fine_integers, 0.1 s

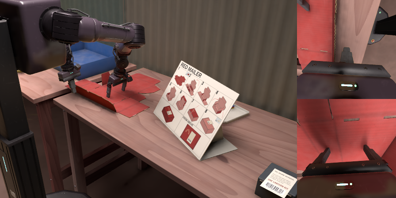R 508 10 17, 0 27 -96, -100 1 0, 109. L 310 136 58, 6 -13 -99, -100 1 -6, 0. Base. Camera -518 -1087 724, 69 57 -45, 64 -77 1
50813,1029,1687,-20657,20871,2789,10898,30970,13592,5821,21617,-22014,2101,0,0,0,0

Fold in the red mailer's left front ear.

50353,960,619,-20814,20782,2752,11000,31112,17110,5037,21202,-21639,3639,25,-2,-12,0
